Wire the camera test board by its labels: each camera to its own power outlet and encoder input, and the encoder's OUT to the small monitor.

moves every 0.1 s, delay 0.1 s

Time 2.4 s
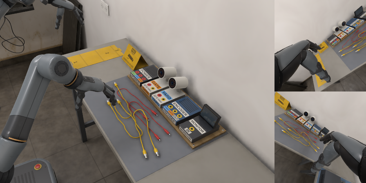C541 R467651415499600500589501545096t517487622i529606624m506607625r482607621e401662352 L424635533500600500411500454096t517513622i529394623m506393625r482393621e337622577

hold
Lm500502500
Lm500519499r501511501
Lm500544486r504542495
Li500501500m500556464r505563468
Lm500543457r504553450
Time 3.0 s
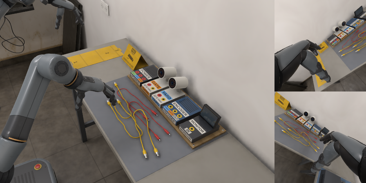C541 R467651415499600500589501545096t517487622i529606624m506607625r482607621e401662352 L424635533500600500411500454086t517513622i529394623m506425618r484420620e337622577

Lm500520468r501526456
hold
Lm500502493r500501493
Lm500500495r500500495
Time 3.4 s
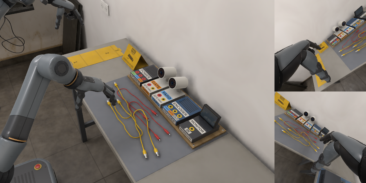C541 R467651415499600500589501545096t517487622i529606624m506607625r482607621e401662352 L424635533500600500411500454071t517513622i529395624m506456579r487461572e337622577

Rm500498500 Lr500499496
Rm500481499r501490501 Lr500499497
Rm500456486r504458495
Ri500499500m500444464r505437468
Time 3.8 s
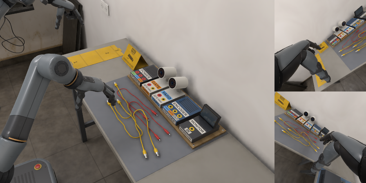C541 R467651415499600500589501545096t517487622i529606624m506596624r483601622e401662352 L424635533500600500411500454071t517513622i529395624m506456575r487460567e337622577

Rm500457457r504447448
Rm500480468r501475453
hold
Rm500498493r500500492
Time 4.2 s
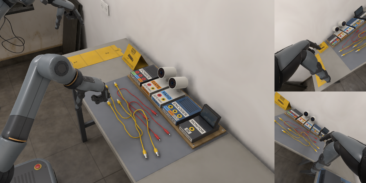C541 R467651415499600500589501545071t517487622i529605624m506544581r487540572e401662352 L424635533500600500411500454071t517513622i529395624m506456575r487460567e337622577

Ri500499501m500500495r500500497 Li500501501
R500499500t500506502i499489502 L500499500t500494502i499511502
R500498500t500511502i498483500 L500498500t500489502i499517500
R500497500t500512502i499486499 L500497500t500488502i499514499
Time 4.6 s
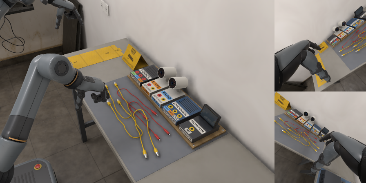C541 R467651415499600500589501545069t517488622i529602625m506544575r487540567e401662352 L424635533500600500411500454069t517512622i529398624m506456575r487460567e337622577

Rt500511500i499490493 Lt500489500i499510493
Rt500510494i499490486 Lt500490494i500510486
Rt500509491i499489486 Lt500491491i499511486
Rt500511485i499490491 Lt500489485i499510491
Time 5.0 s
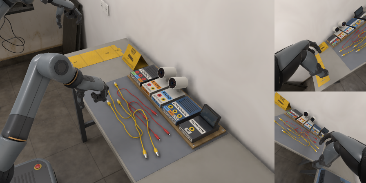C541 R467650415499600500589501545041t517505622i527580615m506544575r487540567e401661352 L424634533500600500411500454040t517495622i527420615m506456575r487460567e337621577

Rt500511488i499490497 Lt500489488i499510497
Rt500511492i499494499 Lt500489492i500506499
Rt500510497i499495500 Lt500490497i500505500
R500498500t500505499i500496500 L500498500t500495499i500504500
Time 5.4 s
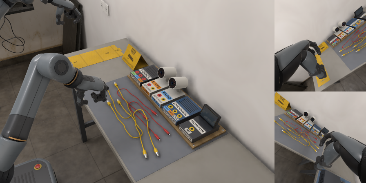C541 R467650415499600500589501545022t517518608i526570609m506544575r487540567e401661352 L424634533500600500411500454022t517482608i526430609m506456575r487460567e337621577

R500492500e500492500 L500492500e500492500
R499484500t500501500e500484500 L499484500t500499500e499483500
R499477500t500502500e500478500 L499477500t500498500i500501500e500478500
R499473500t500503500e501475500 L499473500t500497500e501477499
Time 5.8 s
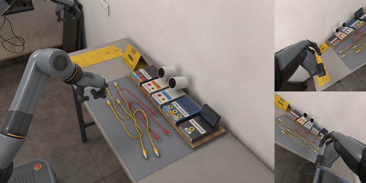C541 R467645415499600500589501545016t517523608i526567609m506544575r487540567e401658352 L424630533500600500411500454016t517477608i526433609m506456575r487460567e337618577

R500475500t500500499i500499500e501476500 L500475500t500500499i500501500e501478499
R500479500t500503499i499496498m500500498r500500499e500480500 L500479500t500497499i500504498m500500498r500500498e500480500
R500480500t501507498i500492497m500500497r500500497e500480500 L500480500t500493497i499508496m500500497r500500497e500480500
R500481500t500501500i500501500m500500501r500500501e500481500 L500481500t500499500i500499500m500500501r500500501e500480500
